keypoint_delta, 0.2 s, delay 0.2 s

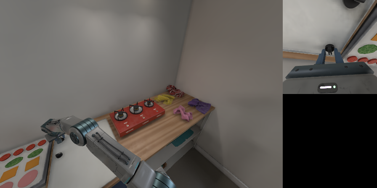R -635 680 458, -30 92 24, -61 0 -79, 28. Base. Camera 711, 0 51 86, 100 0 0

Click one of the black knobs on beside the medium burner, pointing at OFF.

R500500499482500478517500522 B500500500
